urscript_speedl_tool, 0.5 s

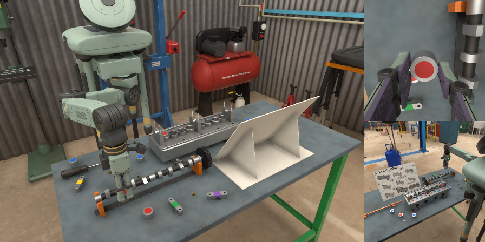R -195 527 558, 0 100 -1, -46 1 89, 34. Base. Camera 652, -1 47 88, 100 3 0

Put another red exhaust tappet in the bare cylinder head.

speedl(in_tool([-0.184, 0.137, -0.085, -0.01, -0.01, 0.09]), a=5)
rq_move(192)
set_base([0.000, 0.000, 0.000])
